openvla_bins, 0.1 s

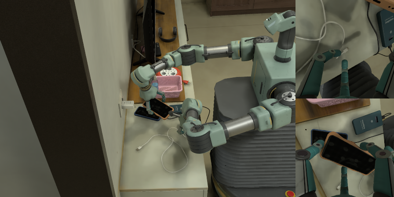R 33 29 1805, 28 58 76, 70 42 -58, 97, tips 0 -65 148, 45 26 147, -46 24 147. L 193 160 1743, -3 51 86, -15 -85 50, 84, tips 0 112 126, 17 -10 147, -17 -10 146. Base. Camera 1280, -7 -77 -63

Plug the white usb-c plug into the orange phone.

128 128 128 128 128 128 146 128 128 128 128 128 128 128 128 128 129 131 133 125 128 130 151 128 128 128 128 128 128 128 128 128 128 128 128
